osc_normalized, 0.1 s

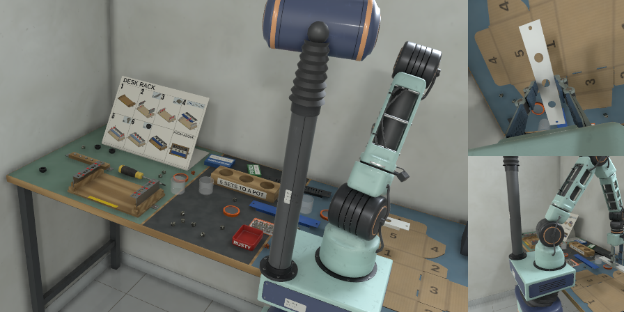R 460 -4 120, 9 -5 -99, -100 -1 -9, 43. Base. Camera -982 -78 962, 83 32 -45, 40 -91 9

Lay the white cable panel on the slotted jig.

[0.000, 0.000, 0.000, 0.000, 0.000, 0.000, 0.52, 0.000, 0.040, 0.000]
